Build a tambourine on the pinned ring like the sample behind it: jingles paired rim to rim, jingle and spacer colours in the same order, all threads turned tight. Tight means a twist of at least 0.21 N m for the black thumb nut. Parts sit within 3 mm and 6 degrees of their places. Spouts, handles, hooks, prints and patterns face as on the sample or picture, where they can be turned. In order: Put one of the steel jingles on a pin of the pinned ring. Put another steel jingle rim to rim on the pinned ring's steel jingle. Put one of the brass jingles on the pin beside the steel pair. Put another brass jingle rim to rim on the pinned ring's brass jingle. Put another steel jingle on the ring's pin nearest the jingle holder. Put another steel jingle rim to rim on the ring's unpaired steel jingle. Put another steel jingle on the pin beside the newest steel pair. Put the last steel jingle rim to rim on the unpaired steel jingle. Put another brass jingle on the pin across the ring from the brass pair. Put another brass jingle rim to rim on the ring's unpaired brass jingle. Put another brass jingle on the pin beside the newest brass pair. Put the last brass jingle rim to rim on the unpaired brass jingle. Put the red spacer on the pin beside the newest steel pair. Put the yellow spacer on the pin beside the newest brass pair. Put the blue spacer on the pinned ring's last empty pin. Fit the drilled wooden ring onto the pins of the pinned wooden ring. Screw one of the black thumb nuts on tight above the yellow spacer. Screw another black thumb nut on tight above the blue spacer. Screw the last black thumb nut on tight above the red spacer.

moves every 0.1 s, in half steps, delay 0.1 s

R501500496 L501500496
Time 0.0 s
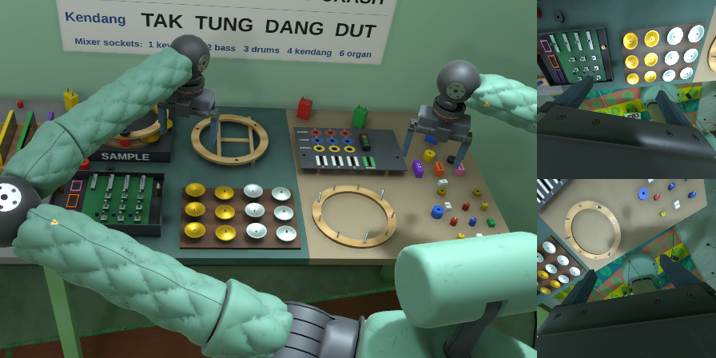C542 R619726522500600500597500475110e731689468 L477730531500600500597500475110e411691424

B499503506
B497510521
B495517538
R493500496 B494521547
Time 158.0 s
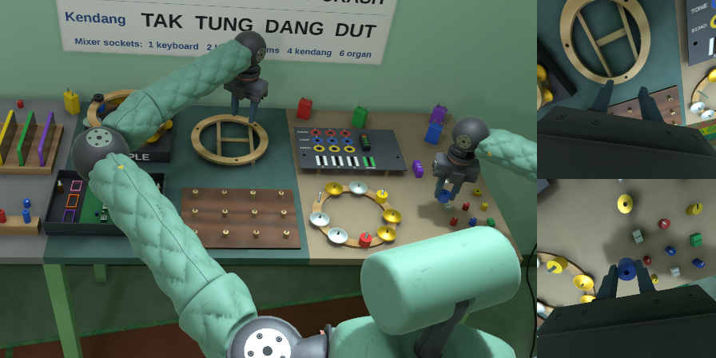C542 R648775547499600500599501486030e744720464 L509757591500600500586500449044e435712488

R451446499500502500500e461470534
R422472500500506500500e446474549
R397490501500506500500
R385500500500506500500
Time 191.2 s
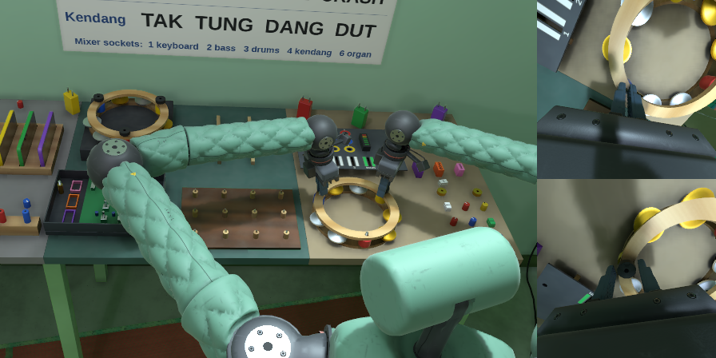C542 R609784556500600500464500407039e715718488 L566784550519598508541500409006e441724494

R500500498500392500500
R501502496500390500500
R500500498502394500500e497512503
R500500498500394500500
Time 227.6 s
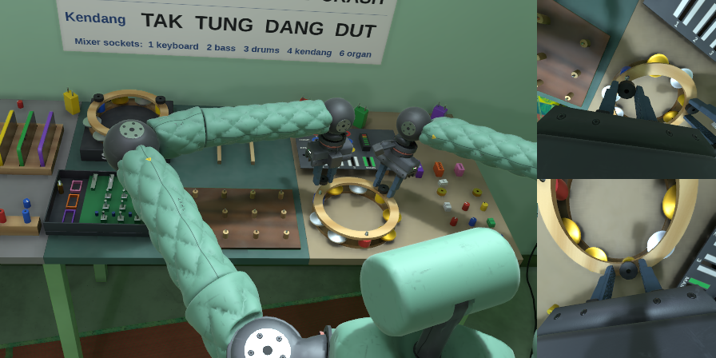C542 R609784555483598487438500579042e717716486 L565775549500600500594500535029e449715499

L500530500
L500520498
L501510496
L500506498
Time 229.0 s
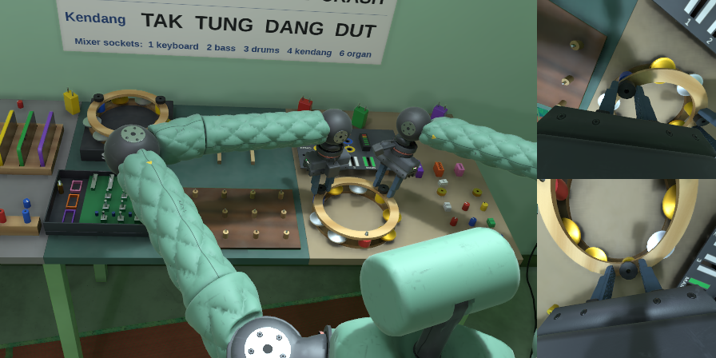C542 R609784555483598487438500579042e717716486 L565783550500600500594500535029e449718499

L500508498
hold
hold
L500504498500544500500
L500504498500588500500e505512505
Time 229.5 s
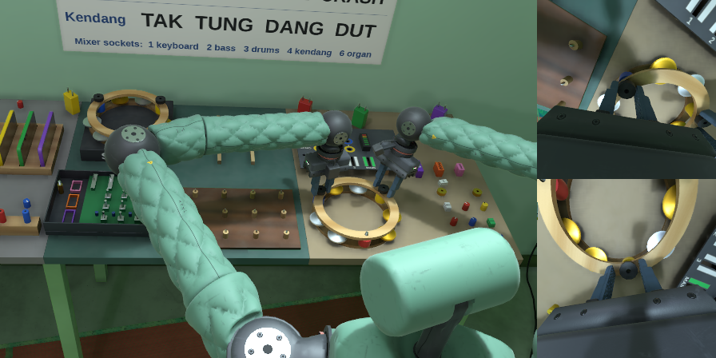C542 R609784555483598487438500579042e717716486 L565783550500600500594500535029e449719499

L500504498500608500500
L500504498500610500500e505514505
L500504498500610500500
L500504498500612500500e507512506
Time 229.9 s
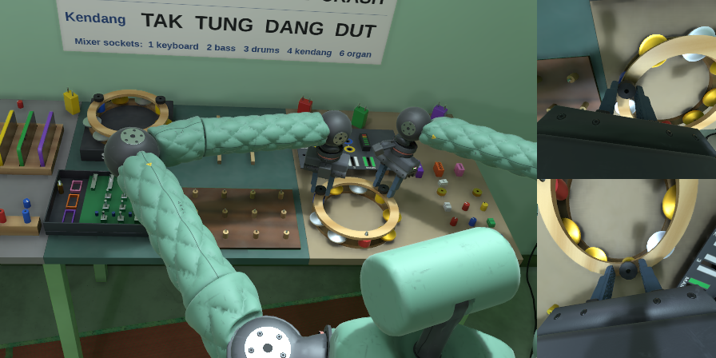C542 R609784555483598487438500579042e717716486 L565783550500600500595500468029e449720500

L500504498500610500500
L500504498500610500500e507512506
L500504498500610500500
L500504498500610500500e509508506
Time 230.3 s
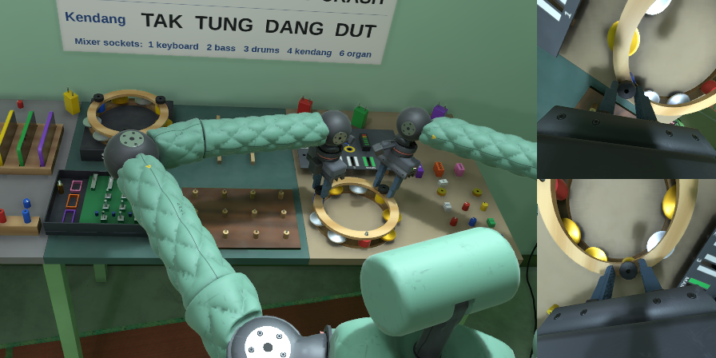C542 R609784555483598487438500579042e717716486 L565783550500600500543500410029e449722500

L501504496500612500500
L501504496500614500500
L501504496500612500500e507510506
L500504498500612500500
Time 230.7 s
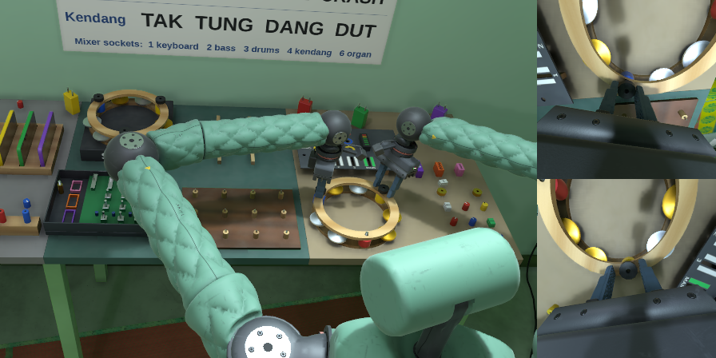C542 R609784555483598487438500579042e717716486 L565783550500600500466500406029e449724500

L500504498500608500500
L500504498500610500500e509510506
L500504498502612500500
L501504496502610500500e509510506
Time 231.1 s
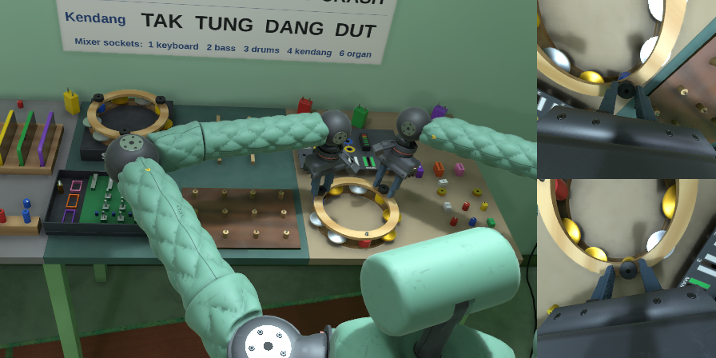C542 R609784555483598487438500579042e717716486 L565784550500600500409500459029e449725500

L500504498500608500500
L500504498500612500500e503504503
L500504498500610500500
L500504498500604500500
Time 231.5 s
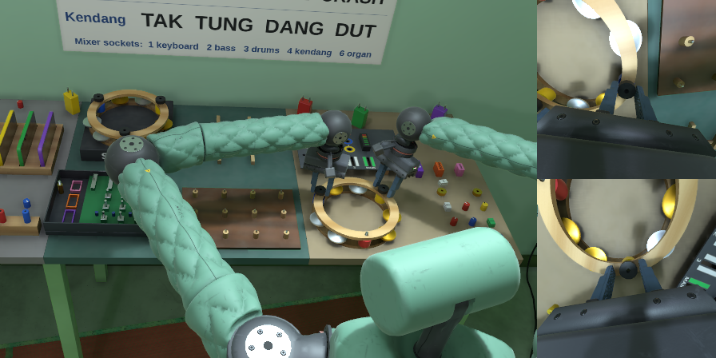C542 R609784555483598487438500579042e717716486 L565784550500600500407500537029e449726500

R500500498 L500504498500580500500e507510506
L500504498500554500500
L500504498500540500500
L500504498500532500500e503548505
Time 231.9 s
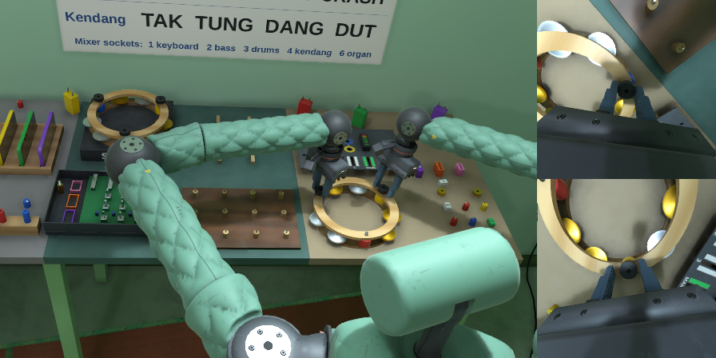C542 R609784555483598487438500579042e717716486 L565784550500600500443500582029e449727500

Re495510505 L500504498500518500500e505558505
hold
hold
hold
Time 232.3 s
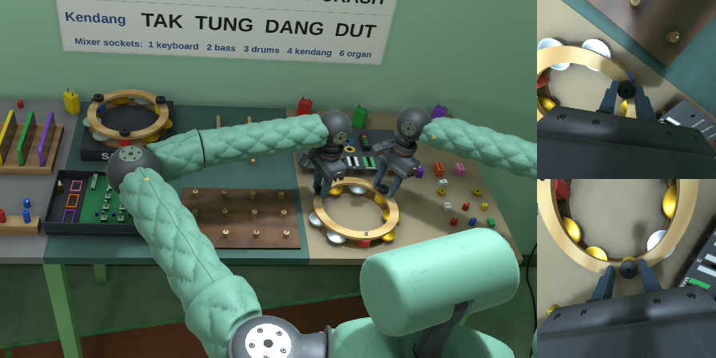C542 R609784555483598487438500579042e718716486 L565784550500600500456500590029e449734500

hold
L500500498500500500500
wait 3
R500500498502500500485 L500500498500500500510
hold
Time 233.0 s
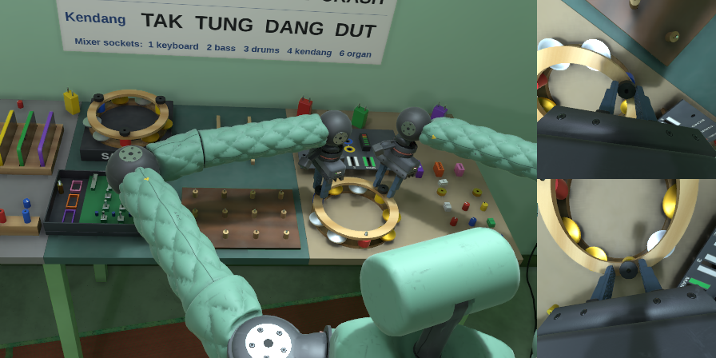C542 R609784555483598487438500579042e718716486 L565784550500600500456500590029e449734500

hold
hold
hold
L500502498500472500500
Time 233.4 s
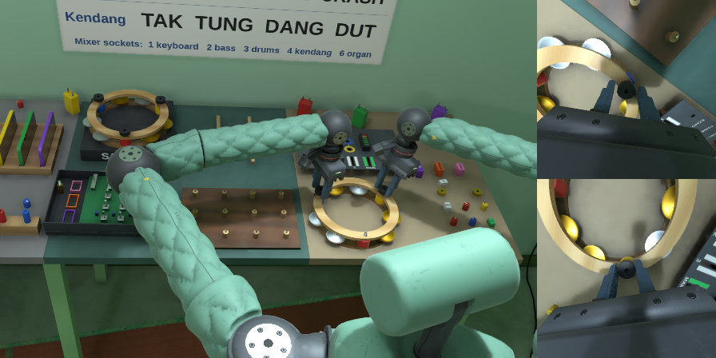C542 R608784555483598487438500579029e718716486 L565784550500600500456500590039e449734500

L501504496500428500500
L501504496500400500500e505502503
L500502498502388500500
L500500498502386500500
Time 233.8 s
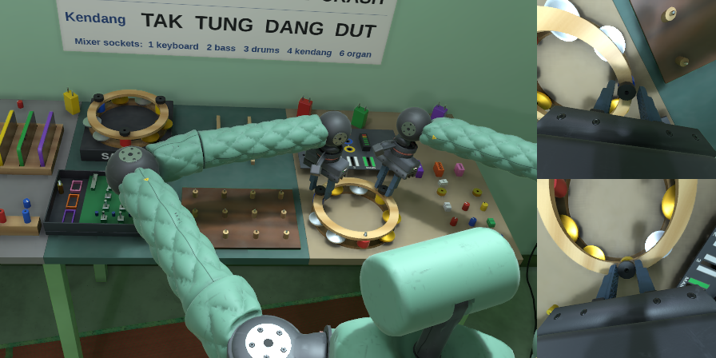C542 R608784555483598487438500579029e718716486 L565784550500600500417500556039e449734500

L502500499500386500500e503498503
L502500499500390500500
L500500498500388500500
L500502498500388500500e503504503
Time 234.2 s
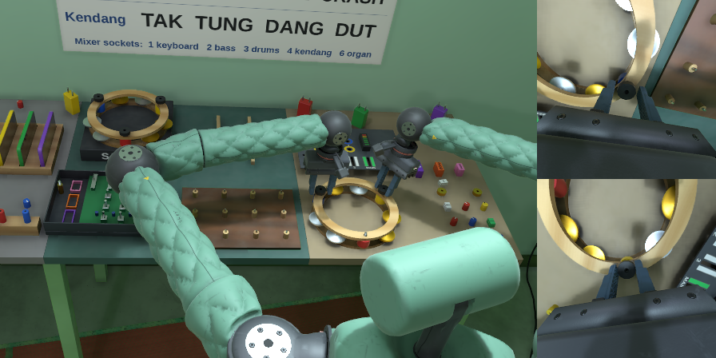C542 R608784555483598487438500579029e718716486 L565784550500600500402500478039e449733500

L500500498500390500500
L502500499500390500500e505496503
L500502498500388500500
L500500498500386500500
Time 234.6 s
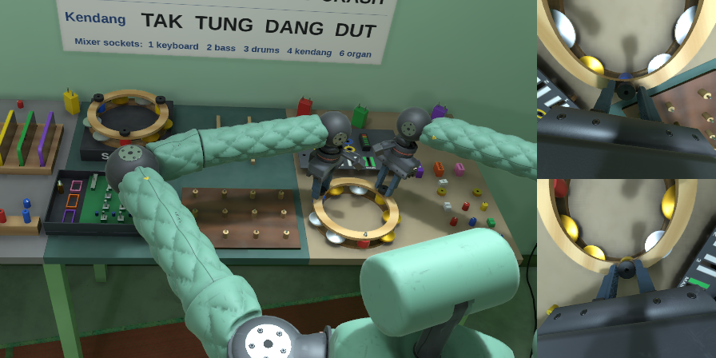C542 R609784555483598487438500579029e718716486 L565784550500600500448500415039e448733500

L500498498500390500500e507500506
L501502496500388500500
Re492502506 L500500498500388500500e507498504
L500504498500388500500
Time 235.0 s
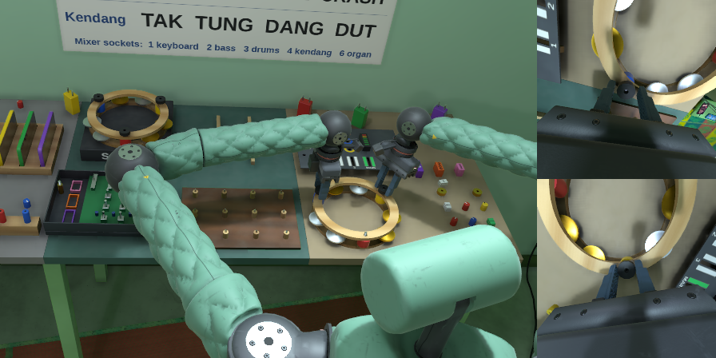C542 R608784555483598487438500579029e718715486 L565784549500600500525500403039e448732500

L500498500500388500500e505496503
L500498498500388500500
L500500498500388500500
L501502496500388500500e505502503
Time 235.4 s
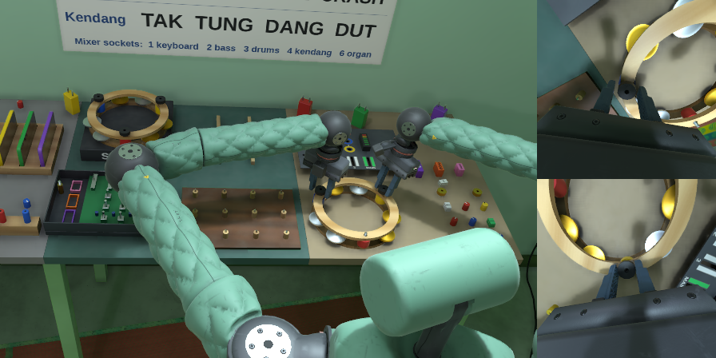C542 R609784555483598487438500579029e718716486 L565784550500600500587500451039e448732500

L500502498500388500500
L500500498500388500500
L502498499500386500500e509498506
L500500498500388500500
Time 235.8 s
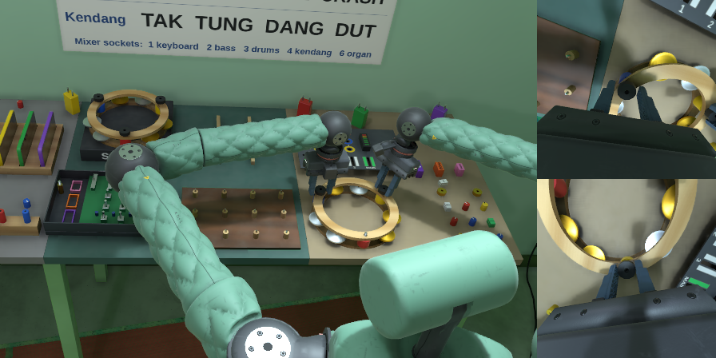C542 R609784555483598487438500579029e718717485 L565784550500600500596500529039e448732500

L500500498500388500500e503494503
L501504496500418500500
L500500498500460500500
L500500498
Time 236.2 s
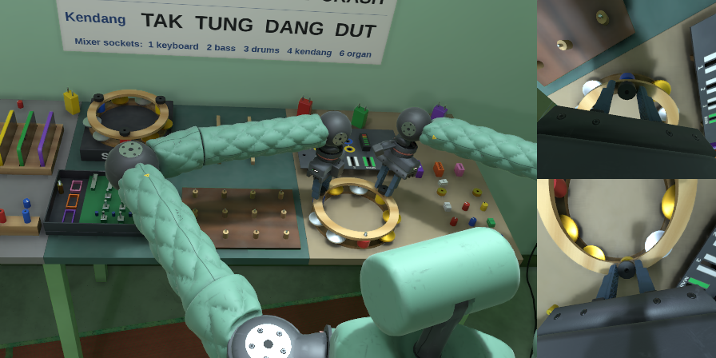C542 R609784555483598487438499579029e718716486 L565784550500600500557500582039e449730500

L500500498500500500487
hold
hold
hold
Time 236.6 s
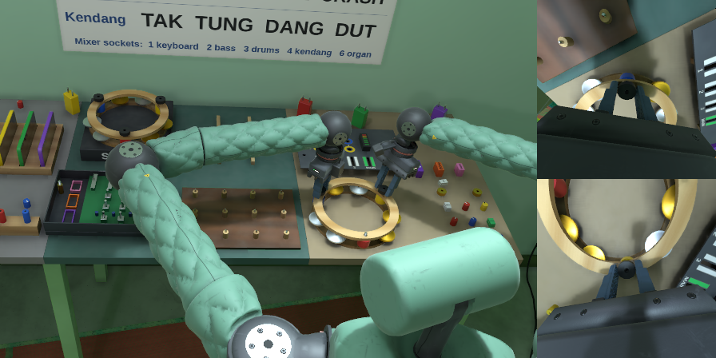C542 R609784555483598487438499579029e718716486 L565784550500600500556500583028e449731500

hold
hold
L500500498500544500500
L500500498500586500500
L500500498500606500500e503502503
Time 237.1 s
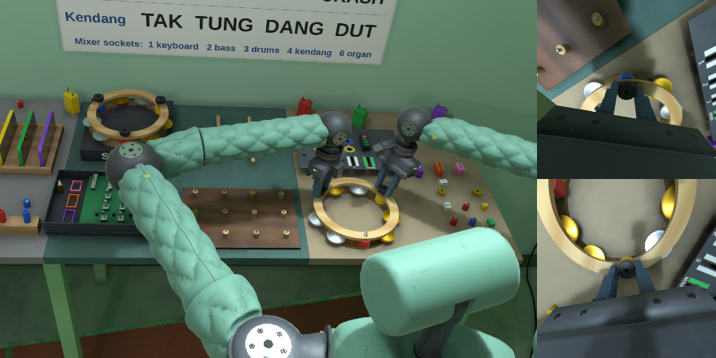C542 R609784555483598487438499579029e718716486 L565784550500600500571500570028e449731500

L500500498500608500500
L500500498500610500500
L500500498500608500500e503506503
L500500498500606500500
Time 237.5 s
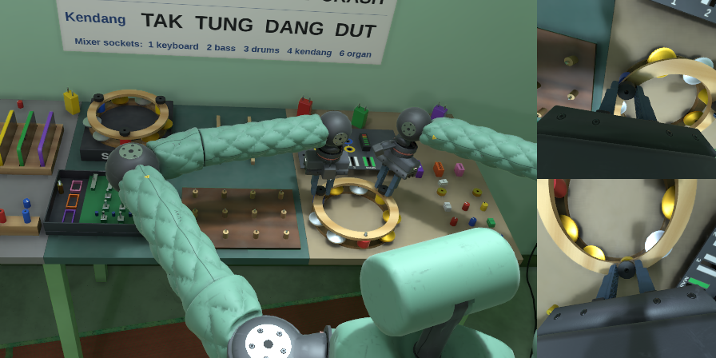C542 R609784555483598487438499579029e718716486 L565784550500600500600500500028e449732500

L500500498500608500500
L500500498500606498500e503508503
L500500498500608498500
L500500498500608500500e503500503
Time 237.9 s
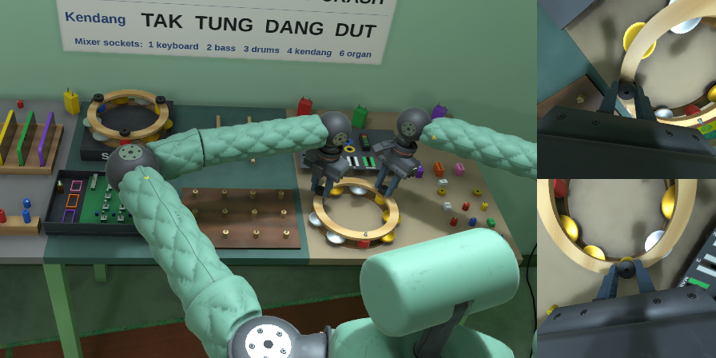C542 R608784555483598487438499579029e718716486 L565784550500600500572500430028e449732500

L500500498500608500500
L500500498500608500500
L500500498500610500500e505504503
L500500498500608500500
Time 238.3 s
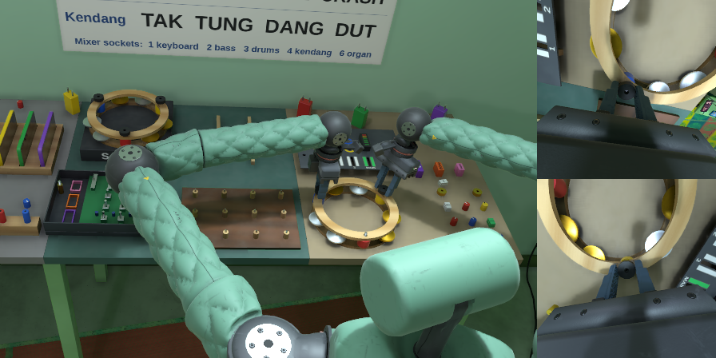C542 R608784555483598487438499579029e718716486 L565784550500600500502500400028e448733500

L500500498500608500500
L500500498500608500500e509506506
L500500498500610500500
L501500496500606500500e503500503
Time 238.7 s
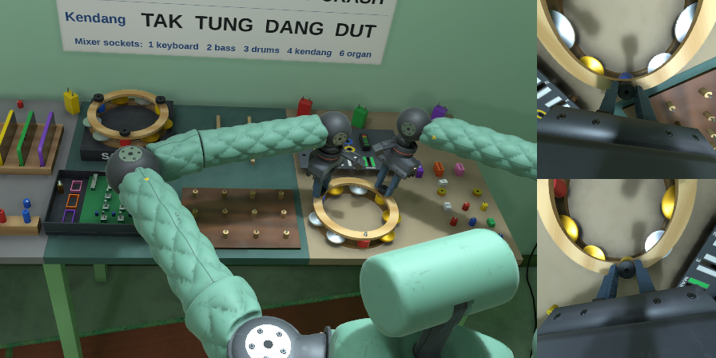C542 R608783555483598487438499579029e718716485 L565784550500600500431500428028e449734500

L501502496500608500500
L500500498500606500500
L500500498500608500500e505502503
L500500498500608500500
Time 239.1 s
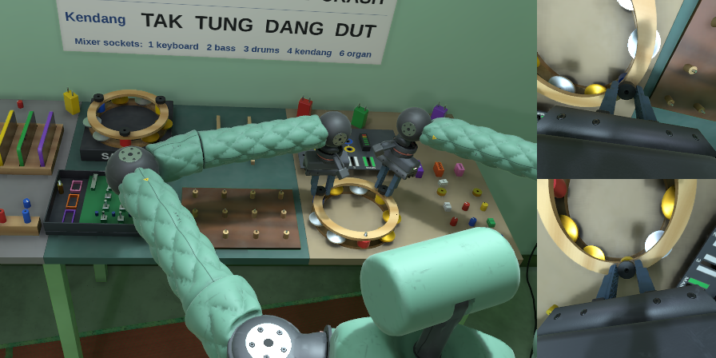C542 R608784555483598488438499579029e718716486 L565784550500600500400500497028e448734500

L500500498500606500500
L500500498500608500500e507504506
L500500498500608500500
L500500498500598500500
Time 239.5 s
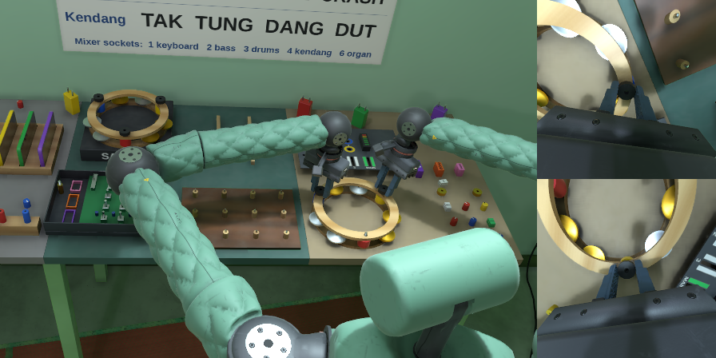C542 R608783555483598488438499579029e718716485 L565784550500600500426500567028e449734500

L500502498500562500500
L500500498500522500500
hold
hold
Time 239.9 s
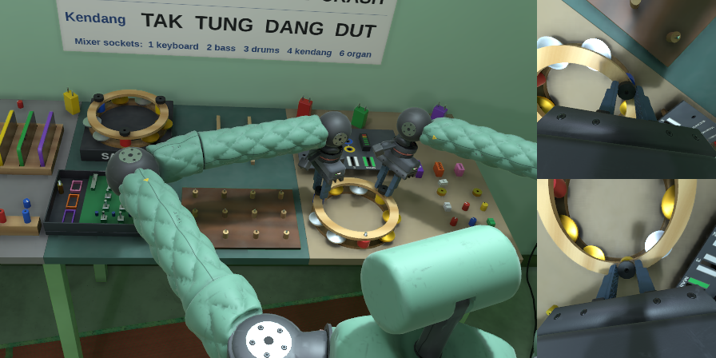C542 R608784555483598488438499579029e718715486 L565784550500600500456500590028e449735500

L500500498500500500511
hold
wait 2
L500500498500492500500
L500500498500456500500
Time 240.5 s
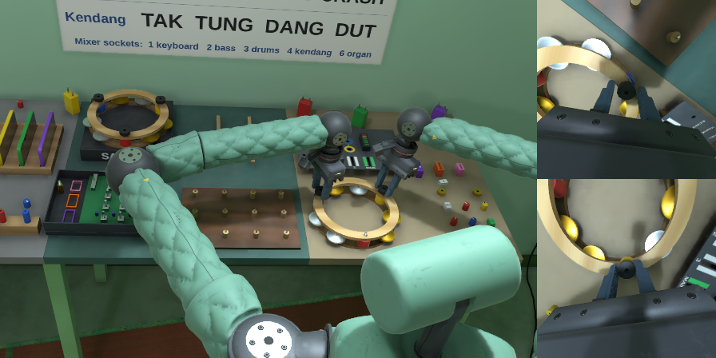C542 R608784555483598488438499579029e718715486 L565784550500600500456500590039e449735500

L500500498500418500500
L500500498500396500500e505500505
L500500498500392500500
L500500498500392500500
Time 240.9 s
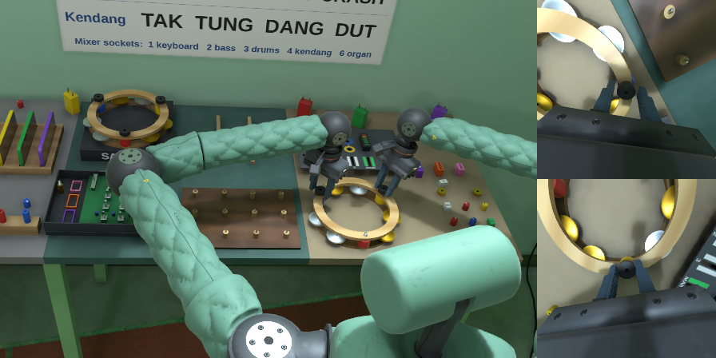C542 R608784555483598488438499579029e718715486 L565784550500600500419500558039e449735500

L501502496500390500500e507502506
L500502498500392500500
L502500499500390500500
L502500499500392500500e507500506
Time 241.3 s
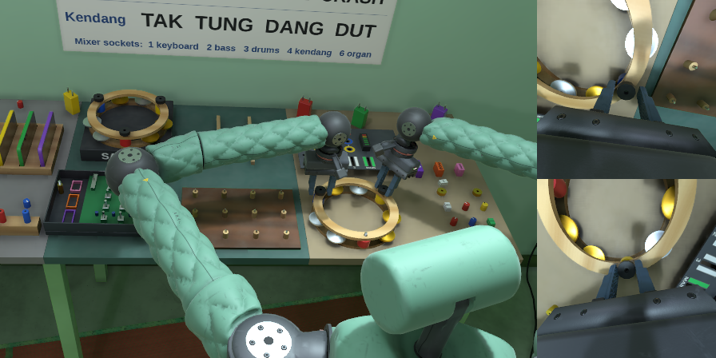C542 R608784555483598488438499579029e718715486 L565784550500600500401500483039e448735500

L500500498500390502500
L500500498500392502500
L500502498500392500500e507504506
L500500498500392500500
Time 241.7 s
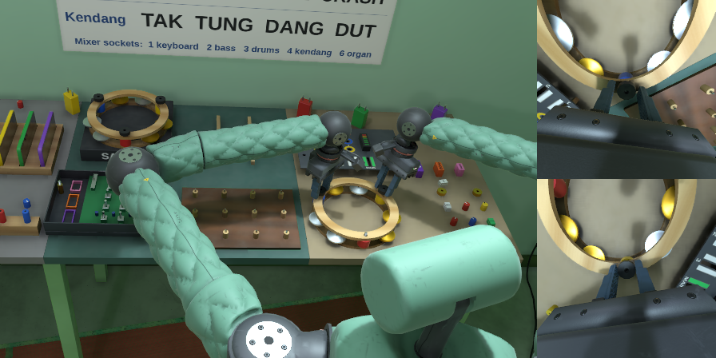C542 R609784555483598488438499579029e718715486 L565784550500600500442500419039e449735500

L500498498500392500500e505500505
L501500496500392500500
L500500498500392500500e505502505
L500502498500390500500
